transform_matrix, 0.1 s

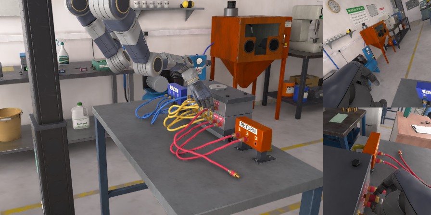R 592 -65 994, 46 2 -89, -22 -97 -13, 2, tips 13 35 123, 15 61 126, 7 45 63, -10 43 56, -22 42 51. L 445 472 1243, 42 1 -91, -72 -61 -34, 19, tips 15 -23 124, 15 -71 126, 7 -44 74, -10 -41 66, -22 -39 59. Base. Camera -255 -1199 1445, 44 84 -31, 89 -46 0
right matrix: 0.863 -0.216 0.457 0.592 -0.252 -0.968 0.018 -0.065 0.438 -0.131 -0.889 0.994; gripper: 0.002; thumb: 0.013 0.035 0.123; index: 0.015 0.061 0.126; middle: 0.007 0.045 0.063; ring: -0.010 0.043 0.056; little: -0.022 0.042 0.051
left matrix: 0.556 -0.716 0.421 0.445 -0.793 -0.609 0.011 0.472 0.249 -0.340 -0.907 1.243; gripper: 0.019; thumb: 0.015 -0.023 0.124; index: 0.015 -0.071 0.126; middle: 0.007 -0.044 0.074; ring: -0.010 -0.041 0.066; little: -0.022 -0.039 0.059
base: 0.000 0.000 0.000

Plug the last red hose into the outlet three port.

right matrix: 0.855 -0.224 0.467 0.603 -0.263 -0.964 0.020 -0.062 0.446 -0.140 -0.884 0.999; gripper: 0.000; thumb: 0.021 0.068 0.107; index: 0.023 0.024 0.107; little: -0.021 0.041 0.051
left matrix: 0.557 -0.717 0.419 0.448 -0.793 -0.609 0.011 0.472 0.248 -0.338 -0.908 1.242; gripper: 0.020; middle: 0.007 -0.044 0.075; little: -0.022 -0.039 0.060
